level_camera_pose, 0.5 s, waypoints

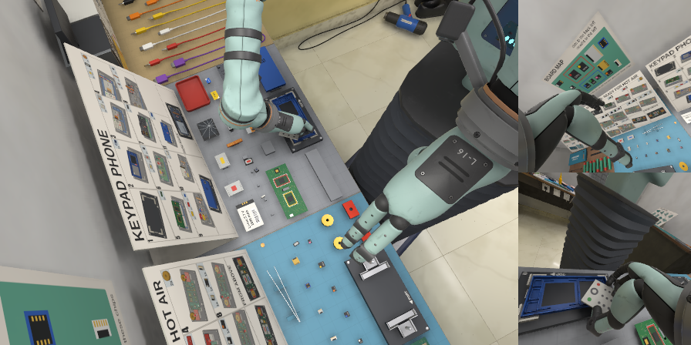R 68 764 391, 9 95 29, 96 0 -28, 26, tips 13 12 91, 14 65 91, 5 37 58. L 119 336 84, 0 100 0, 71 0 70, 81, tips 13 10 103, 18 -89 104, 3 -90 105. Base. Camera 799, -1 94 34, 100 1 0
R517691348509595529596500472026t500500500i500500500m500500500 L530584271500600500571500570081t500500500i500500500m500500500 B500500500

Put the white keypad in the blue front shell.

R518691349503595530600499491023t500501500i500498499m500500501
